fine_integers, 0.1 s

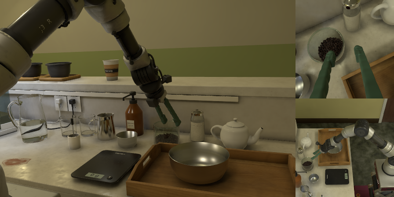R 733 -164 122, 59 -14 -80, -23 -97 -1, 44. Camera -224 -470 429, 90 37 -21, 37 -93 -5
73342,-16428,12249,28946,-3442,9739,4363

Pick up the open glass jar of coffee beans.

75804,-16730,9546,28946,-3330,9857,4363
